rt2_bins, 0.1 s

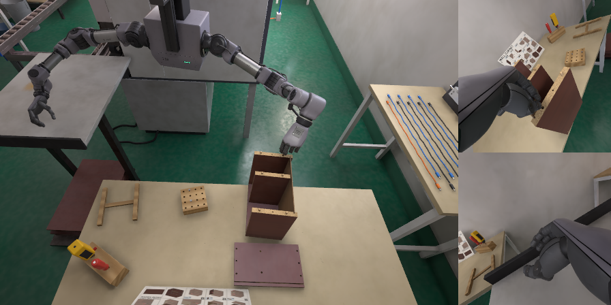R 502 -578 986, 41 77 -50, 88 -47 0, 42, tips 15 18 125, 23 76 126, 5 76 125, -13 76 122, -34 76 109. L 500 620 1078, 1 -3 -100, -91 41 -2, 0, tips 15 -42 124, 21 -57 125, 5 -50 125, -12 -43 57, -28 -40 52. Base. Camera 1157 482 1855, -60 -10 -79, -20 98 3

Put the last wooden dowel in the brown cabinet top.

0 128 128 128 128 128 128 142 128 128 128 128 128 128 128 128 128 128 128 128 128 128 128 128 128 126 128 128 128 254 128 128 128 128 128 128 128 128 128 128 128 128 128 128 128 128 128 128
